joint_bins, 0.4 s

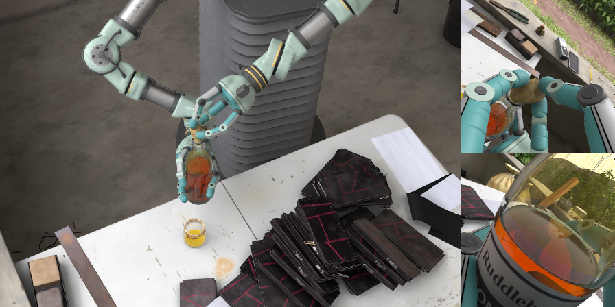R joints 42 55 -80 109 111 93 -8, 582 -374 130, 95 -32 0, -32 -95 0, 58, tips 0 -39 153, 30 21 147, -30 20 148. L joints 109 -15 -123 76 -24 -13 -52, 534 -350 297, 31 -89 -35, -30 -44 85, 17, tips 0 9 146, 18 -9 149, -18 -9 149. Torso joints 326. Camera 1498 -612 1491, -58 21 -79, 30 95 3

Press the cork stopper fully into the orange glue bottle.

128 128 128 128 128 128 128 77 128 128 128 128 128 128 128 128 128 96 141 169 105 97 186 110 4 128 128 128 128 128 128 128 128 128 128
